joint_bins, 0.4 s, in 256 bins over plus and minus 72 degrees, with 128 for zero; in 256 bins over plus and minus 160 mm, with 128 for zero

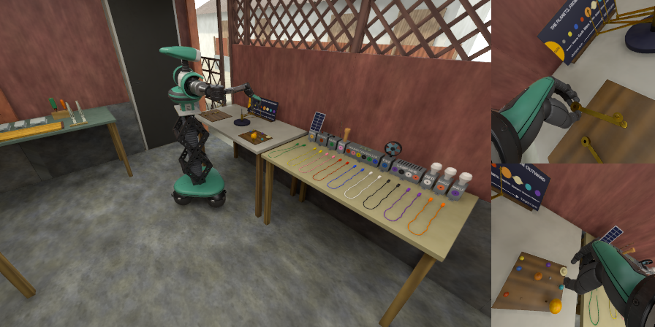R joints 96 77 -98 113 -114 57 -138, 500 -316 1071, 0 0 -100, 100 2 0, 20, tips 15 22 125, 15 72 125, 6 43 74, -10 40 66, -21 39 60. L joints -19 69 6 105 68 -43 3, 436 411 927, 2 -5 -100, -98 17 -3, 15, tips 15 -31 124, 24 -60 125, 5 -60 125, -10 -43 56, -22 -42 51. Torso joints 360. Base. Camera -320 -1976 1659, 34 78 -53, 92 -40 -1

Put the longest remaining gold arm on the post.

128 128 128 128 128 128 128 53 128 128 128 128 128 128 128 128 128 128 128 128 128 128 128 159 108 102 149 76 93 185 1 128 128 128 128 128 128 128 128 128 128 128 128 128 128 128 129 128 128 128
